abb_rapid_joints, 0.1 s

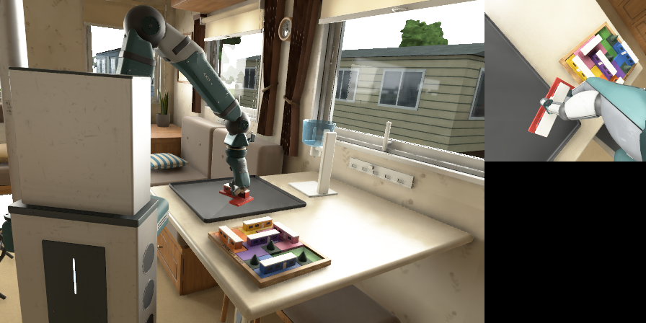R joints 54 4 133 43 83, 289 -260 88, 45 40 -80, -59 -54 -60, 0, tips 58 39 117, 21 42 117, 5 40 64. Torso joints 474. Base. Camera -710 -370 449, 97 8 -25, 10 -99 7
MoveAbsJ [54.5,3.8,132.5,43.1,83.2], vmax, fine, tool0;
g_MoveTo 0.0;
Set_thumb [57.6,38.6,117.1];
Set_index [21.2,42.2,116.8];
Set_middle [5.4,40.0,64.2];
Set_torso [473.8];
Set_base [0.0,0.0,0.0];

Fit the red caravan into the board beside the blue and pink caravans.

MoveAbsJ [65.7,6.7,129.0,43.3,59.6], vmax, fine, tool0;
Set_thumb [52.9,43.1,117.5];
Set_index [20.8,41.1,116.1];
Set_middle [5.4,39.6,64.6];
Set_base [0.2,0.0,0.0];
